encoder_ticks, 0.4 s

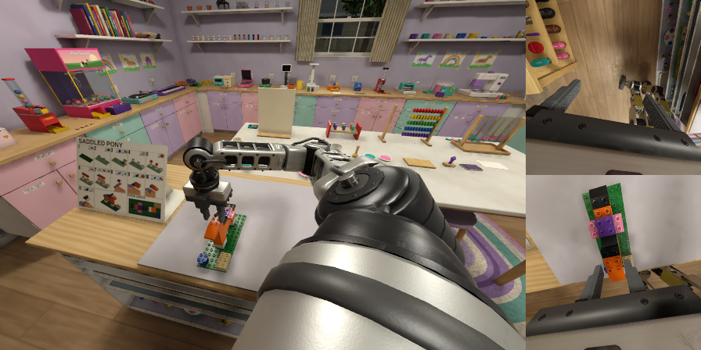R joints 47 62 -49 115 -107 99 114, 390 -291 160, 0 0 -100, -94 -35 0, 36. L joints -5 115 19 106 117 -95 23, 351 395 377, 0 0 -100, 0 -100 0, 110. Torso joints 431. Base. Head -58 36. Camera 86 -74 560, 43 -69 -59, -85 -53 0
2578,2750,1496,3352,831,3175,3345,36,1989,3354,2263,3259,3384,971,2308,110,431,0,0,2048,1387,2457

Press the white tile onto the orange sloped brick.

2558,2862,1540,3362,896,3149,3272,26,1989,3353,2263,3259,3384,971,2308,110,431,0,0,2048,1388,2457
